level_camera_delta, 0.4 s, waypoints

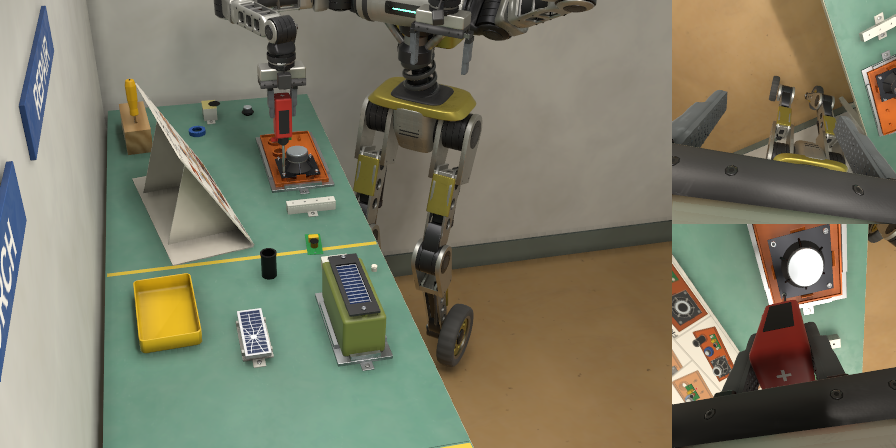R -125 883 1870, -1 100 0, 97 1 23, 42. L 236 704 1746, 0 100 0, -88 0 47, 110. Base. Camera 1090, 0 54 84, 100 -1 0

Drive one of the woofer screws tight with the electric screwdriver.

R501505501500500499490 L498500499500500500500 B500500500
